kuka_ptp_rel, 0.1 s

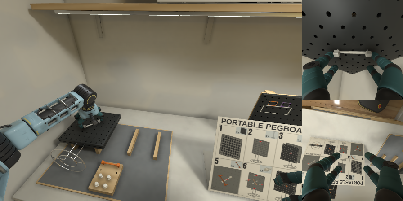R joints 137 74 -114 138 -80 81 134, 383 -212 1155, 32 11 -94, -32 95 0, 55, tips 19 -36 131, 19 35 131, -19 36 131, -19 -36 131. L joints 50 64 -48 80 50 -82 -24, 545 529 979, 23 35 -91, -83 56 1, 83, tips 18 49 131, 19 -50 132, -19 -45 131, -19 45 131. Torso joints 768. Base. Head 21 34. Camera 136 33 1486, 77 30 -57, 36 -93 0

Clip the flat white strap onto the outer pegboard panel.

R: GRIP(55.5)
L: PTP_REL {A1 -0.16, A2 0.65, A3 -0.01, A4 1.27, A5 -0.40, A6 -0.02, A7 0.22}
L: GRIP(82.0)
L: SET_middle({middle_x 0.0, middle_y 1.5, middle_z 0.0})
